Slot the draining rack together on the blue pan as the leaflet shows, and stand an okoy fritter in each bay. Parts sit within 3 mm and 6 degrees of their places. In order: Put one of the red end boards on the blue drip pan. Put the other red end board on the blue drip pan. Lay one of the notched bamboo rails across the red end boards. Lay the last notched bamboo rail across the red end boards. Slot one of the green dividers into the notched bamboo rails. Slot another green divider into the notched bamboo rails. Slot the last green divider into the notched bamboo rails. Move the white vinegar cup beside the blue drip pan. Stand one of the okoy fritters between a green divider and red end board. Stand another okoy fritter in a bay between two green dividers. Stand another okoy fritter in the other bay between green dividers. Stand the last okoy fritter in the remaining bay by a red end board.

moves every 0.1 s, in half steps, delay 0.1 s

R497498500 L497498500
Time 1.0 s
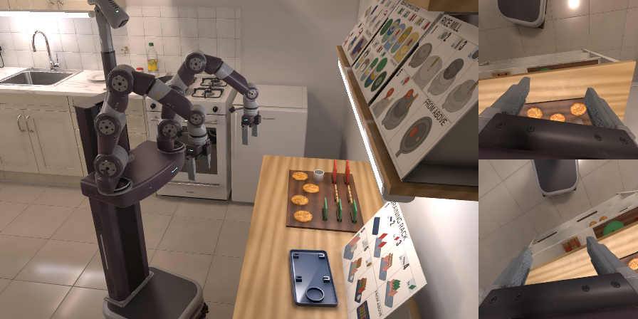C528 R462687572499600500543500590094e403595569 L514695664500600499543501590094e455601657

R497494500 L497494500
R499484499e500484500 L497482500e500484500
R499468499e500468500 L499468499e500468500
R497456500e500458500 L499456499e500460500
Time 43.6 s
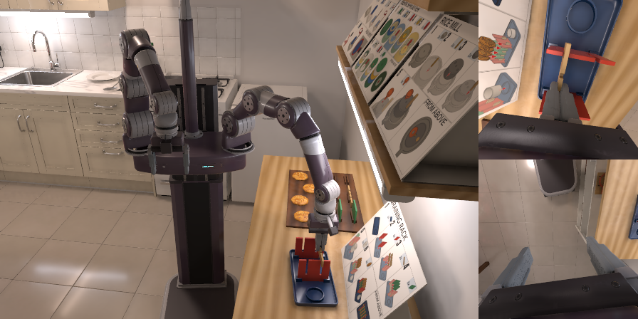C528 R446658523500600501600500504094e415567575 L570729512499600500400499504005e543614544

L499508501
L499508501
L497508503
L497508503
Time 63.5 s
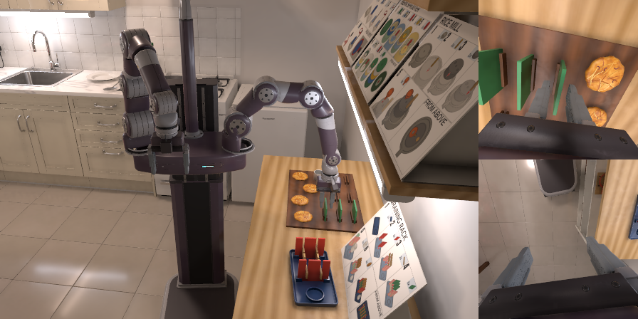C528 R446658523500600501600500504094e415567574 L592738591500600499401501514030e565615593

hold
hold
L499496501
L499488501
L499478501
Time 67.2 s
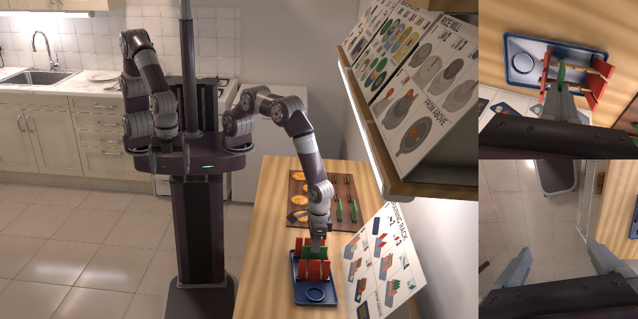C528 R446658523500600501600500504094e415567575 L564725505500600500504500600004e538612541

hold
hold
L499500501499500501500
L499502501
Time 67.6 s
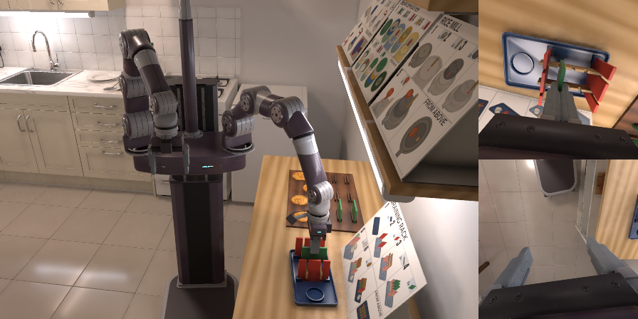C528 R446658523500600501600500504094e415567575 L564725505500600500504500600004e538612541

L499504501499500501500
L497508503
L497510503
L499508501
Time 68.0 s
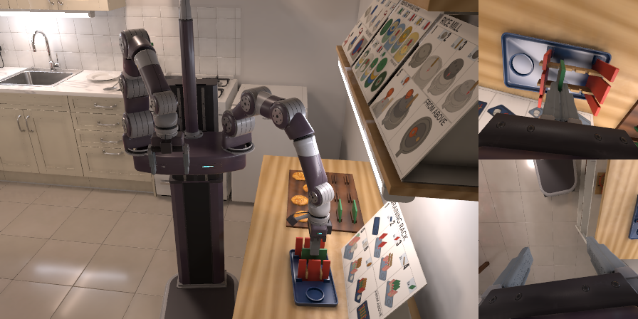C528 R446658523500600501600500504094e415567575 L564727505499600499504501600004e539614540

L499508501
L497508503
L497508503
L499508501
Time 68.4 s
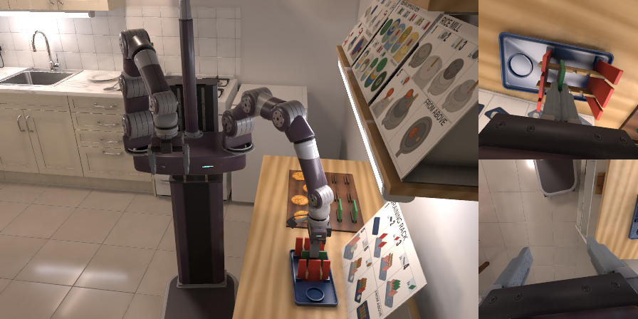C528 R446658523500600501600500504094e415567575 L564729505499600499504501600004e539615540

L499508501
L499508501
L499508501
L499506501
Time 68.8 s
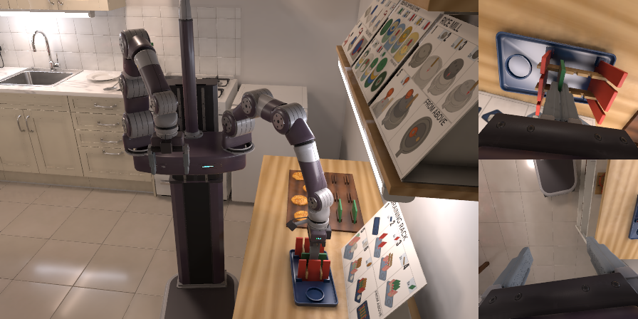C528 R446658523500600501600500504094e415567575 L564732505499600499504501600004e540617539

L497504503
hold
hold
hold
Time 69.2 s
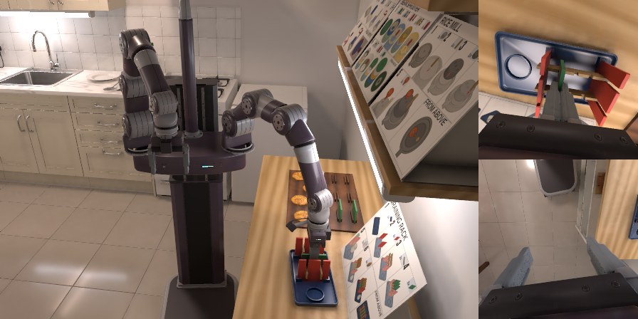C528 R446658523500600501600500504094e415567575 L564733505499600499504501600004e540618539

L497500503500500500510
hold
L499500501
hold
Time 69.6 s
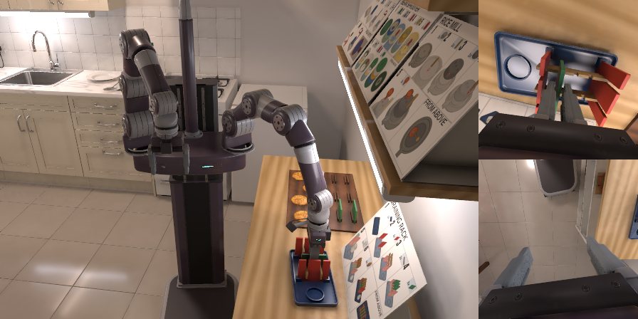C528 R446658523500600501600500504094e415567574 L564733505499600499504501600014e540618539

L497492503
L497482503
L497468503
L498454504
